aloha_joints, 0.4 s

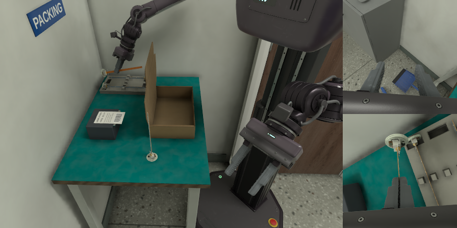R joints -51 49 39 81 -41 -7 -77, 277 -658 143, 46 -14 -87, -80 -49 -34, 1. L joints 16 59 -80 135 60 -60 29, 404 168 278, 77 0 -64, 0 -100 0, 50. Torso joints 931. Base. Camera 689 295 685, -48 -61 -64, -78 62 -1
[0.275, 1.022, -1.403, 2.353, 1.040, -1.039, 0.503, 0.46, -0.894, 0.852, 0.681, 1.416, -0.709, -0.115, -1.349, 0.01, 0.931, 0.000, 0.000, 0.000]

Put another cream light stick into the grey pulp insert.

[0.275, 1.022, -1.403, 2.353, 1.040, -1.038, 0.503, 0.46, -0.885, 0.844, 0.611, 1.310, -0.534, -0.151, -1.691, 0.00, 0.931, 0.000, 0.000, 0.000]
